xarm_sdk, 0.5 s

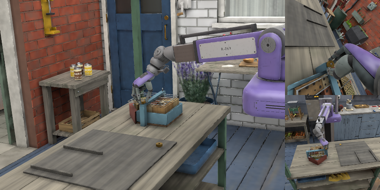R 662 -116 123, 0 0 -100, 76 65 0, 19, tips 13 29 122, 24 62 123, 6 62 123, -8 28 65, -17 31 57. Base. Camera -116 1520 674, 41 -87 -28, -91 -42 -5
arm.set_servo_cartesian([662.4, -116.3, 123.5, 179.9, 0.1, 130.7])
arm.set_gripper_position(169)
arm.move_thumb(13.3, 28.6, 121.8)
arm.move_index(23.7, 62.3, 122.7)
arm.move_middle(5.7, 62.0, 122.8)
arm.move_ring(-8.0, 28.1, 64.6)
arm.move_little(-17.0, 31.2, 56.6)
base.move(0.0, 0.0, 0.0)

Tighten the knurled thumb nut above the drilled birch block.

arm.set_servo_cartesian([662.0, -115.8, 123.6, 180.0, 0.3, 130.9])
arm.set_gripper_position(186)
arm.move_thumb(13.7, 27.2, 121.9)
arm.move_index(24.0, 63.6, 122.9)
arm.move_middle(5.7, 63.3, 122.9)
arm.move_ring(-7.8, 27.6, 64.0)
arm.move_little(-16.1, 31.2, 56.5)
